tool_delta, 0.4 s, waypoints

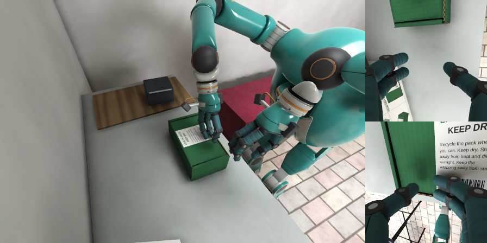R 92 434 379, 14 92 -36, -34 38 86, 19, tips 0 -19 146, 12 17 147, -12 18 147. L 159 368 265, -38 92 -10, 89 40 22, 49, tips 0 34 146, 12 -33 147, -12 -33 147. Base. Camera 530, 0 70 72, 100 0 0

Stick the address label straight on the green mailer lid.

R501529493500500500501t500499499i500501500m500501500 L501500500500500500501t500500500i500500500m500500500 B500500500
